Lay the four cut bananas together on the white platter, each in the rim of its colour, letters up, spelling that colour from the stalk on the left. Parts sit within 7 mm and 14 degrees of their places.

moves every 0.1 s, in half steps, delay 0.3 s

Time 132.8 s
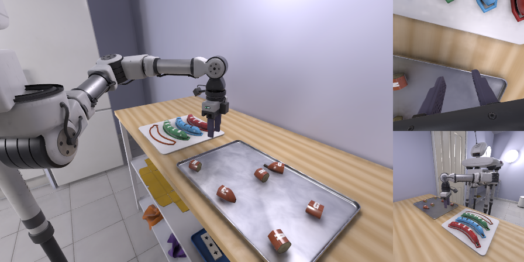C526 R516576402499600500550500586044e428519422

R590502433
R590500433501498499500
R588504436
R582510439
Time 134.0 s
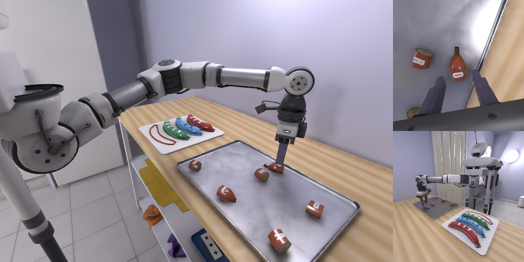C526 R559581370499600500548500588044e474523401

R499518501500502500500
R496538502500504500500
R496546502500504500500
R499542501500502500487
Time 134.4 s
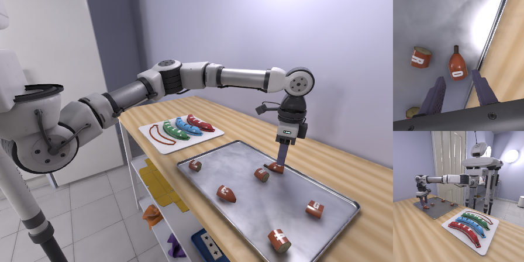C526 R559583370500600500549500587044e474524402

R499526501
R500510500
R500502500
hold
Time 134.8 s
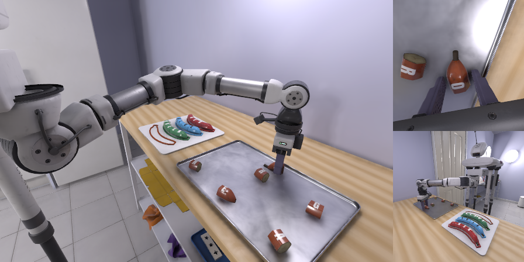C526 R559590370500600500550500587044e474528403

hold
hold
hold
hold
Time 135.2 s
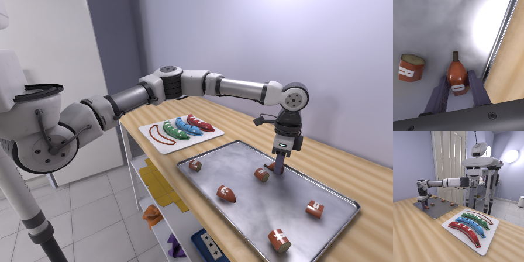C526 R559590370500600500550500587032e474528403

R500488500
R500472500
R497454503
R492446506500502500500
R475454518500506500500
R456464530500510500500
R436472544500514500500
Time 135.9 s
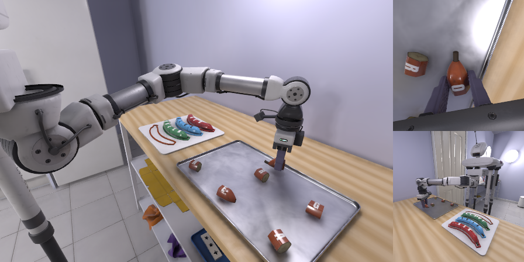C526 R558583371500600500550500587032e473524403

R425478553500518500500
R418486558499518501500
R414496559499518501500
R414500559499520501500e410510542
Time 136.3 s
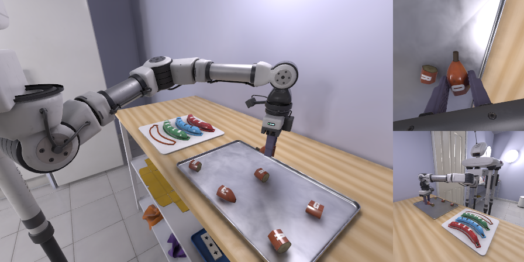C526 R545576380501600500559499581032e460520411

R414500559501520501500
R414500559501520501500
R414500559499520501500
R415500561499518501500
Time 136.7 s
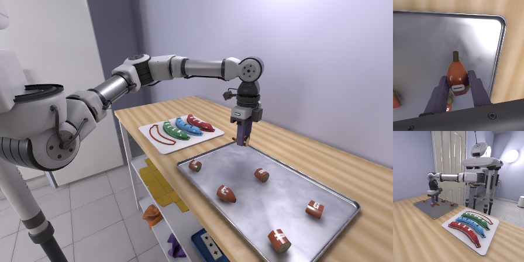C526 R527575392500600500570500572032e440521420

R415500561499518501500
R414500559501520501500
R415500558501520501500
R415500558500518500500
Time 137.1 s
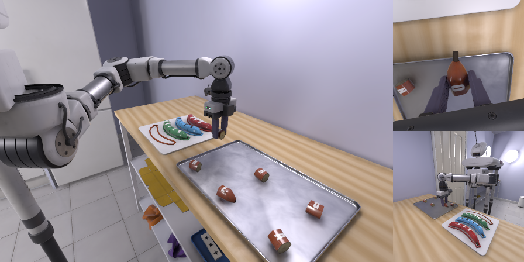C526 R511575404500600500578500562032e420522424

R414500559499518501500
R414500559499520501500
R415498561500520500500
R415500561500518500500
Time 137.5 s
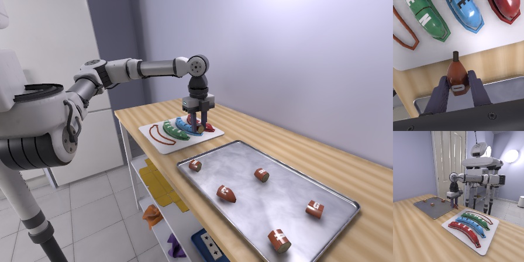C526 R493575417501600500586499551032e400525423

R414500559500518503500
R414500559500520503500
R416500559500520500500
R418504558500518500500
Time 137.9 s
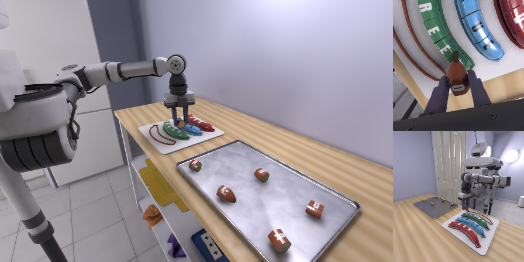C526 R474575430500600500593500538032e383528419

R422508553500518500500
R433514547501516501500
R445518539501512501500
R460516526500508500500
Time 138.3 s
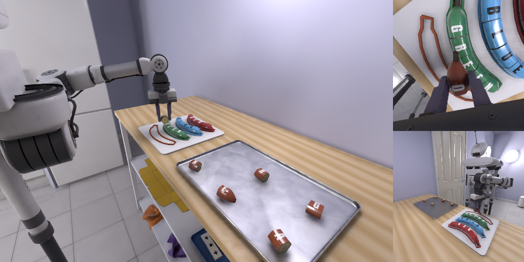C526 R456575442500600500597500524032e370532414

R474512517500506500500
R488508508
hold
hold
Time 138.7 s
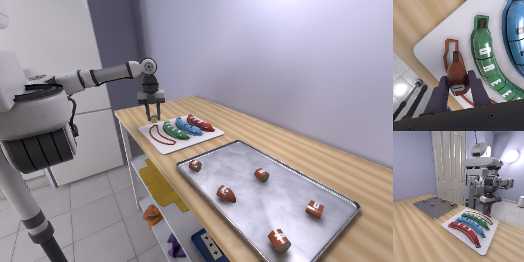C526 R445579449500600500599500516032e364535410

hold
R503512500
R503526500
R501536501
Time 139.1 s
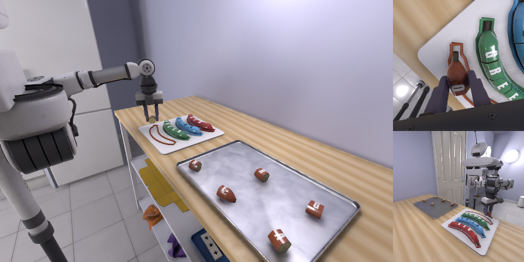C526 R444579450500600500599500515032e364535410

R500536500
R499530499
R500520500500500500512
R500510500
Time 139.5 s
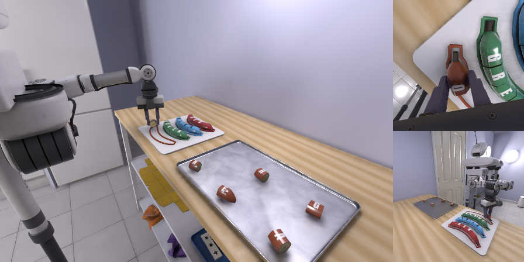C526 R445586450500600500599500515032e364538411

R500504500
hold
hold
hold
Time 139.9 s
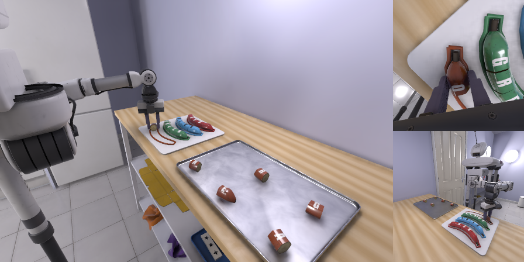C526 R445589450500600500599500515034e364539410

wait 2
R500486500
R500472500
R503456497
R508448494
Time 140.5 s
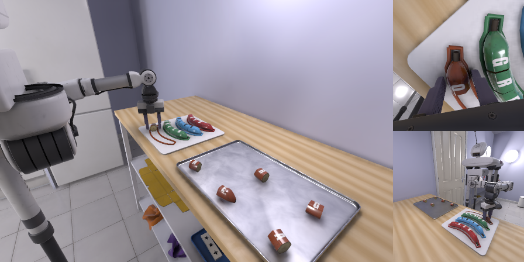C526 R445588450500600500599500515044e364539410

R524454479500498500500
R542466463500494500500
R560480446500494500500
R571488437500494500500
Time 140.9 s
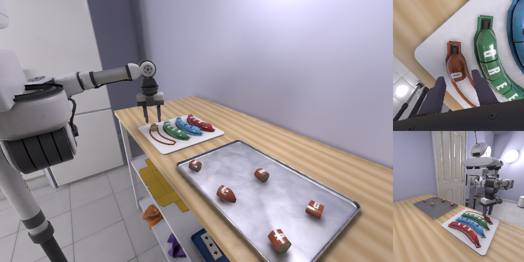C526 R447578448500600500599500515044e365534411

R579494431500494500500
R580498430500492500500e562494530
R582500428500492500500e564492528
R580500427499492499500
